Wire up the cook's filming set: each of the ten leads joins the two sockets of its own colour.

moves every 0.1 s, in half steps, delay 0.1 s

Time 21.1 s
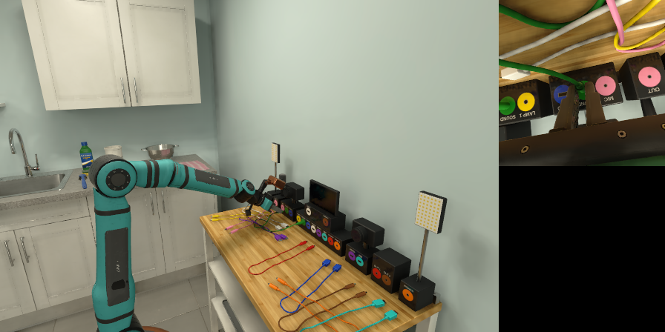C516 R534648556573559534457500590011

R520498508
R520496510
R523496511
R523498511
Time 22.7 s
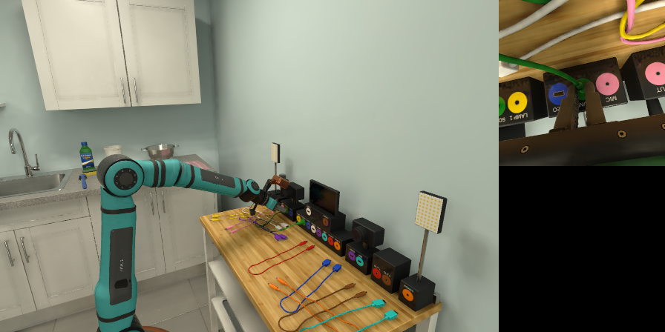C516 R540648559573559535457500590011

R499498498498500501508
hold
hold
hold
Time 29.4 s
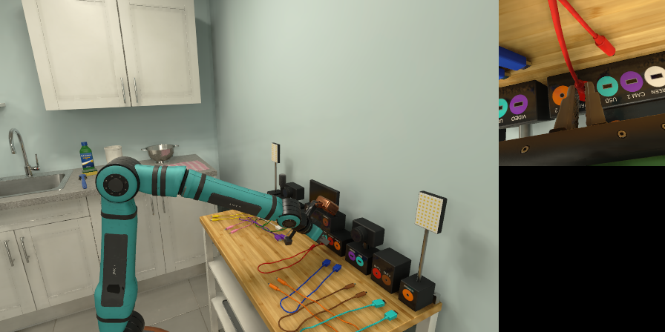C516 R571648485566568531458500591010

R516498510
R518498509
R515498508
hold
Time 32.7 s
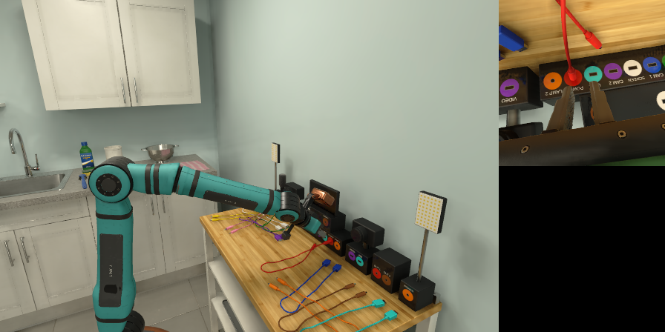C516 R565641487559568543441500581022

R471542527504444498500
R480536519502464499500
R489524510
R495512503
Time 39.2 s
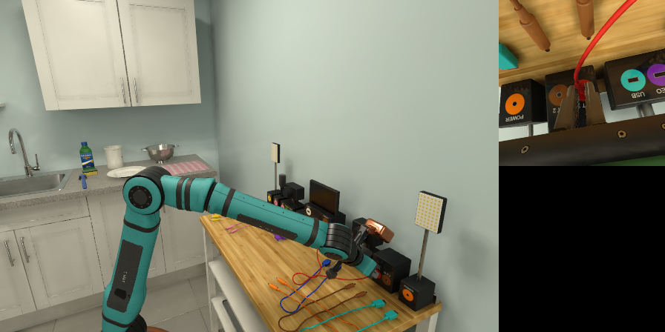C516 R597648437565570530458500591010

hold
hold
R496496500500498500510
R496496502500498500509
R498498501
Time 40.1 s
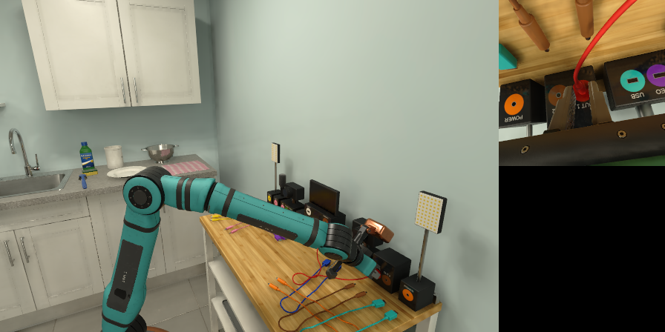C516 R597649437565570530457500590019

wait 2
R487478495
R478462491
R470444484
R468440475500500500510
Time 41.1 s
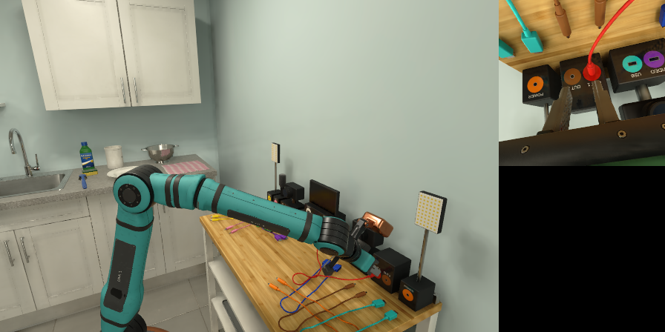C516 R592639427566568531457500590029

R510538360505498491500
R509548389503498492500
R504542434
R500532469
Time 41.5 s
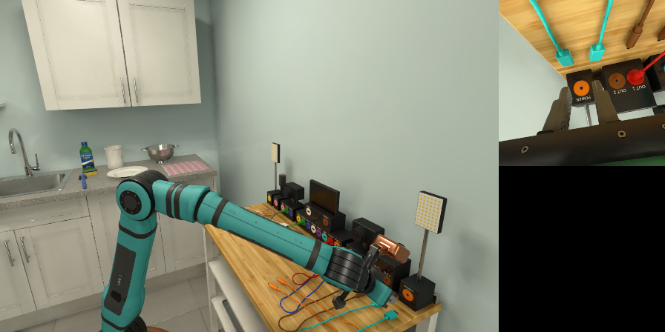C516 R593645406569564534456500590029

hold
R496504497
hold
hold
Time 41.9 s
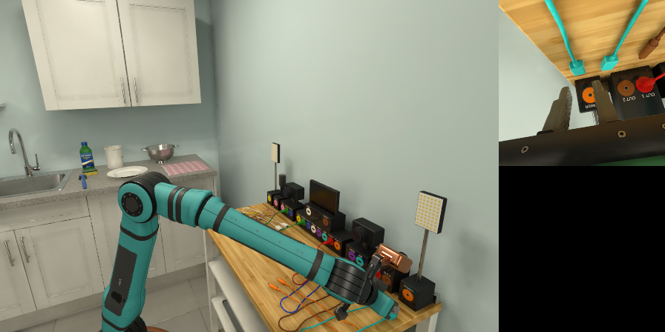C516 R593649403569564534456500590029

hold
hold
R502512504
R505526506
R508538507
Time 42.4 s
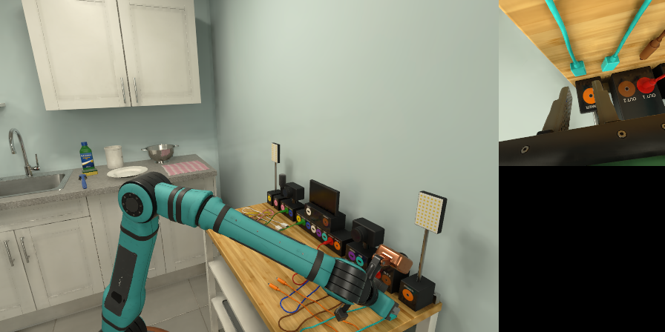C516 R593650403569564534456500590029

R508536507
R506526504
R504514503
hold
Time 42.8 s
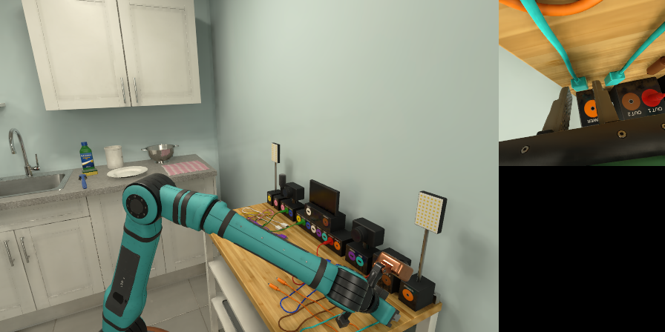C516 R595656404569564534456500590029

R498500501
hold
R497498499500500500480
R497496499
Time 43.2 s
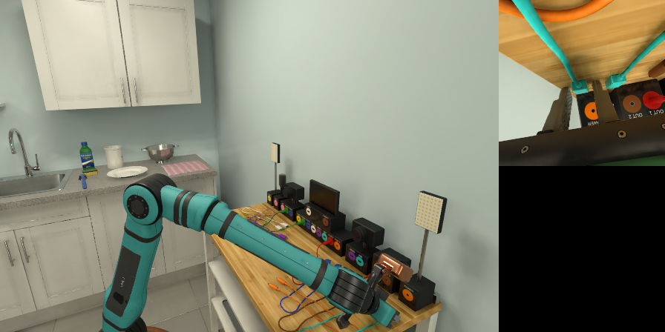C516 R595656405569564534456500590029

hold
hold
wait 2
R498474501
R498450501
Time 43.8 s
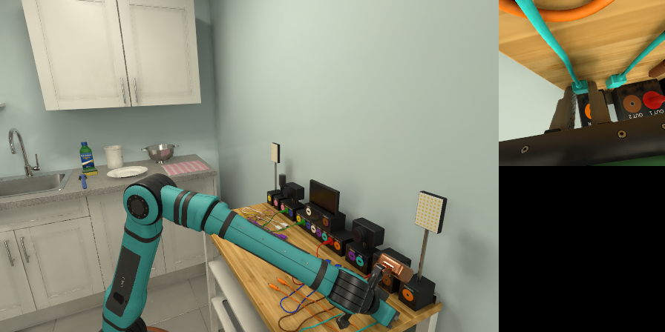C516 R595656404569564534456500590018

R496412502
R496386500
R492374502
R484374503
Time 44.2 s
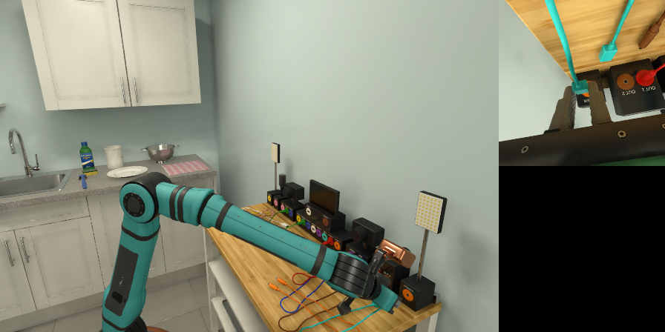C516 R595643405569564534456500590019

R468372511
R452364521
R437362535500502500500
R431368551
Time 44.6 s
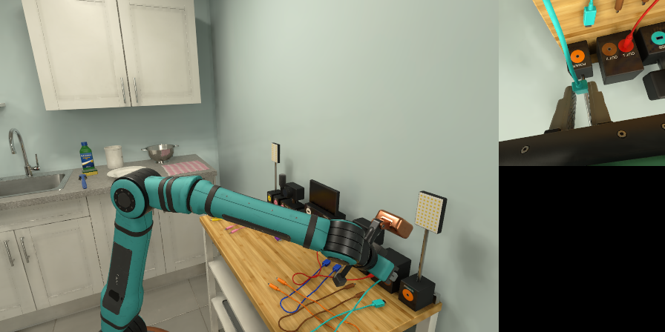C516 R591623407569564534456500590018

R432408580
R440456605
R455516624
R469562628
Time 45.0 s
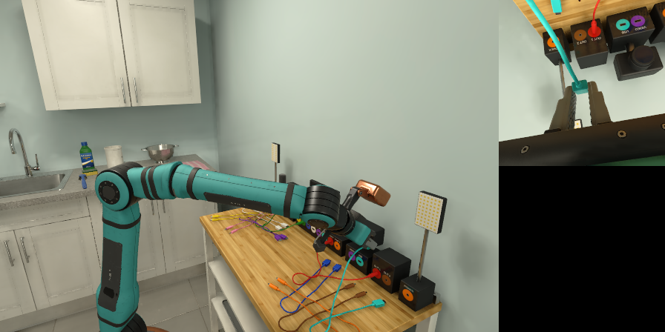C516 R581609420569564533457500590018

R482598624
R490618618
R504630605
R515632591
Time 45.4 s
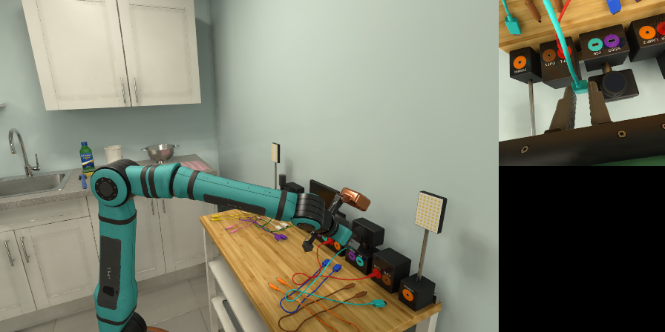C516 R579625440569564533457500590018

R523620566
R527600542
R522568523
R514544511
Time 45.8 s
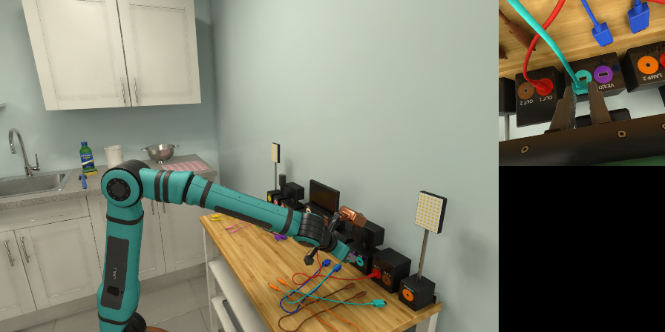C516 R583644450569564533457500590018

R505518506
R501506502500502500500
hold
hold
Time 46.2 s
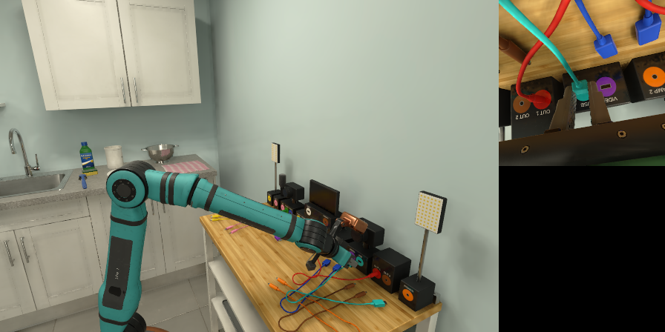C516 R585648451569564533457500590018

hold
R503498501
R508498503499500503500
R514498506
R517496507
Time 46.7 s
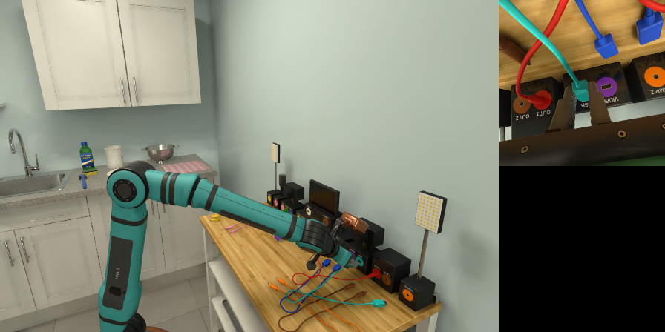C516 R585648451569565533457500591018

R516496510
R516496510
R519496511
R521498512
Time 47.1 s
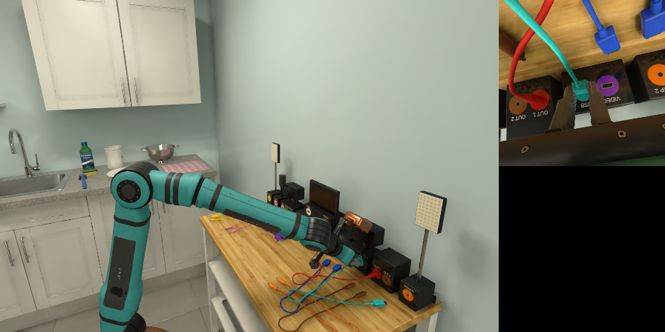C516 R588648452568566532457500590018

R520498510
R518498509
hold
hold
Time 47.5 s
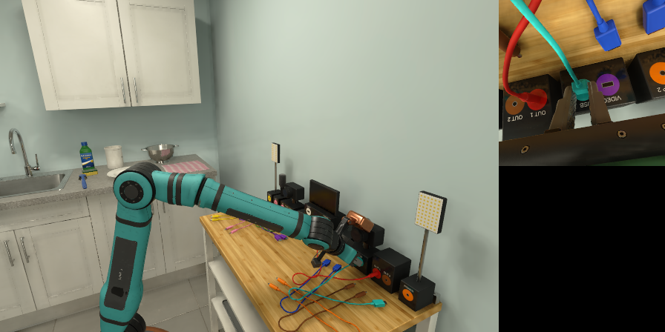C516 R589648453567567532457499590018

R504498503
R495498498
hold
hold
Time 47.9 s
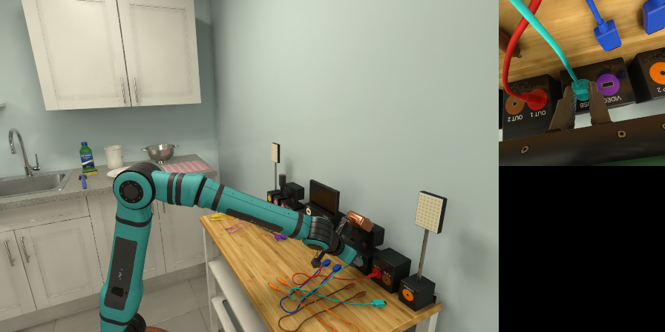C516 R589648453568566532457500590018

R495496498
hold
hold
R496496500500500500510
R498496501500500500508
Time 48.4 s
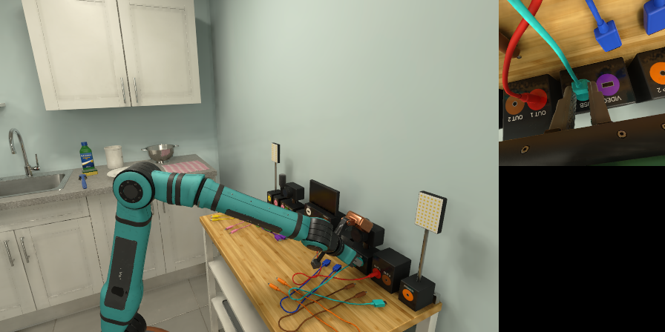C516 R589648453568565533457500590018

hold
hold
hold
hold
hold
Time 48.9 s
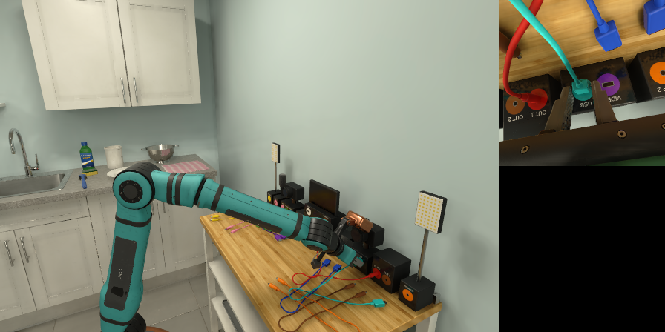C516 R589648453568565533457500590026

hold
R489482496
R480468492
R472450487
R468442480500502500503
R478450464498508501500
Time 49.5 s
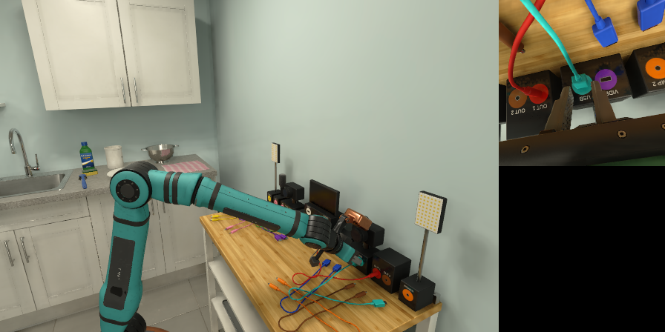C516 R587645452568565533457499590026

R492466442500516500500
R508486407500530500500
R520498377499542498500
R526514356499550498500
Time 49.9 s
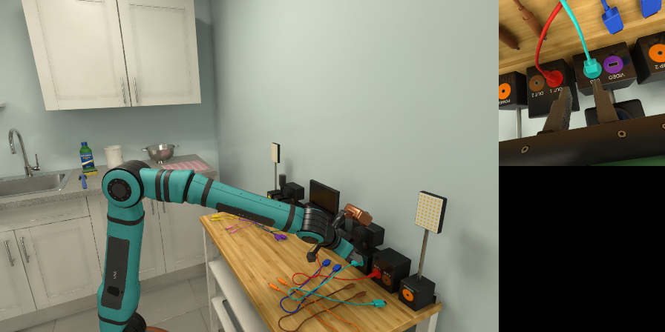C516 R585639444570565527464499593029

R527528354497550499500
R521542379497542499500
R515548413497530499500
R507540450499518498500
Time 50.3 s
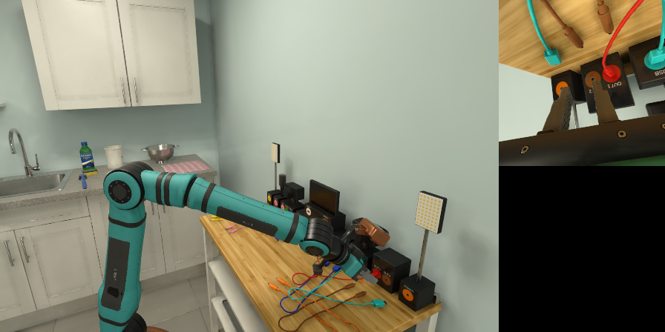C516 R589643422575565508490500599029

R501526475
R498510492
hold
hold
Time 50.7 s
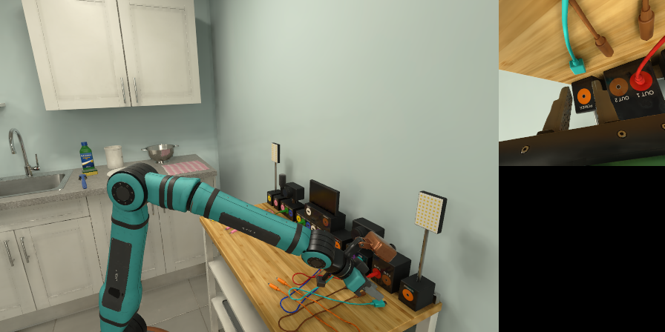C516 R590648415576565502497500600029

hold
hold
R500514500
R504528500500498500500
R507538501
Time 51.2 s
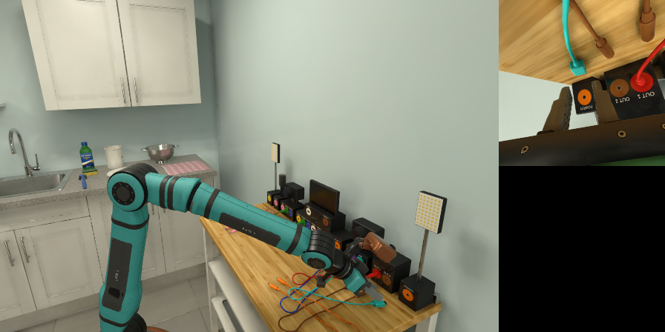C516 R590649415576565502497500600029

R507538501499498503500
R504528503
R501516502
hold
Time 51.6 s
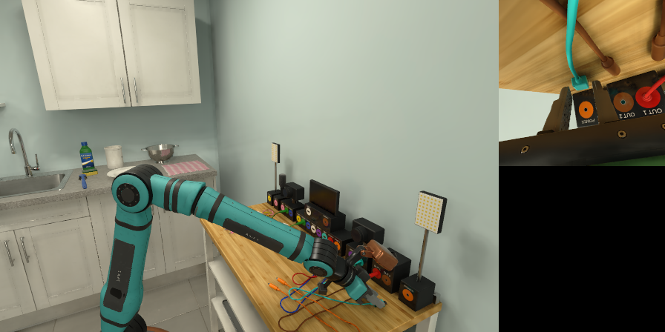C516 R592655415575566502497500600029

hold
hold
R497496499502500499480
hold
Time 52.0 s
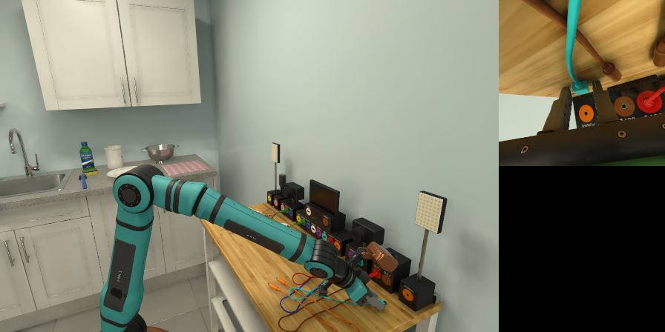C516 R592656415575566502496500600029

hold
hold
R498498501
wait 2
R498474501
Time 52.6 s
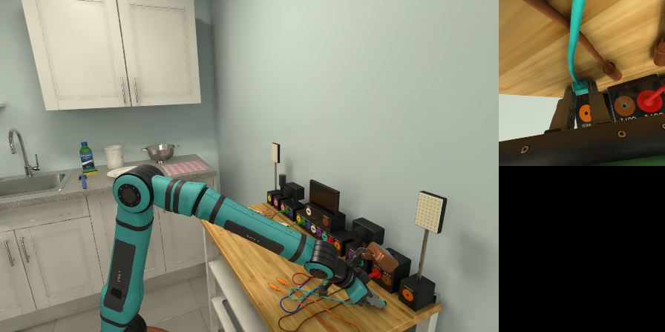C516 R592656415575566503496500600018

R498450501
R498418501
R495404503
R489412519499496498500
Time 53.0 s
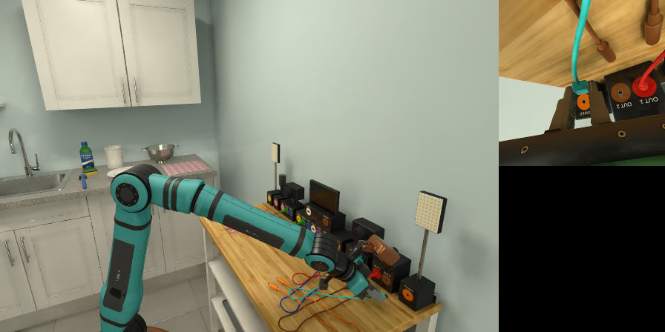C516 R592649415575566503496500600018

R477436540499492498500
R462462578499488498500
R445480611500482500500
R433492637500478500500
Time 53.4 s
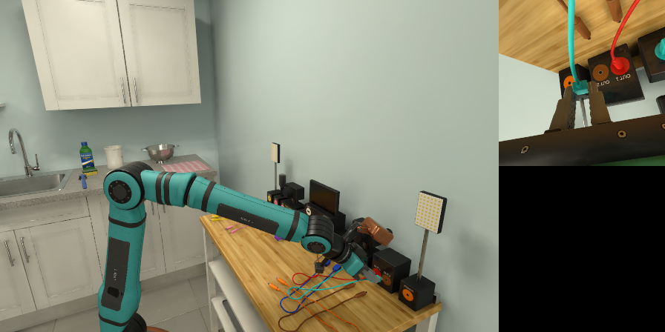C516 R588639423576565506492500600018

R427496648500476500500
R425498652500476500500
R423498653501476502500
R423500653501474502500
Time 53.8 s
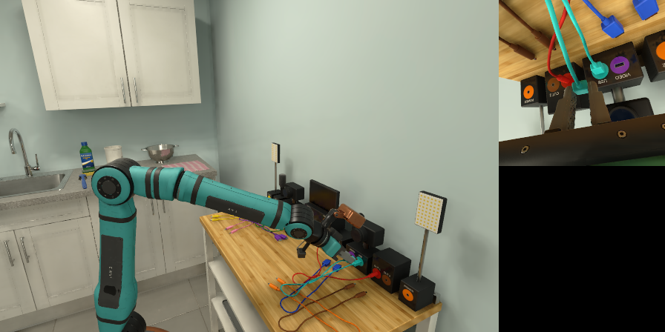C516 R578639447574565515480501598018

R424498655501474502500
R424502655500474500500
R429504652500476500500
R445518638500478500500
